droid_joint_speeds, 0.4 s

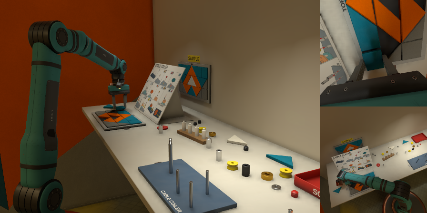R joints -29 10 101 0 69 -42, 651 327 36, 0 0 -100, -94 33 0, 50. Camera -245 -1052 389, 64 74 -22, 75 -66 -3

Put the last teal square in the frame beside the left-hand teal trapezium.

[0.01, 0.01, 0.03, 0.00, -0.05, -0.01, 0.59]
